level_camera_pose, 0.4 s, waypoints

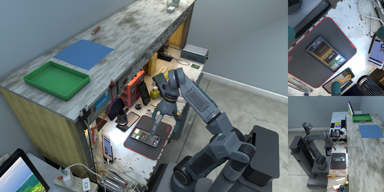R 111 725 566, -19 95 -25, -98 -16 12, 127, tips 0 -71 147, 62 36 147, -62 36 147. Camera 1689, 3 68 73, 100 -4 0
R528681391481595475402484512127t500500500i500500500m500500500

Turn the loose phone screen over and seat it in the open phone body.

R524691402475594476403477511104t500510500i489494500m511494500
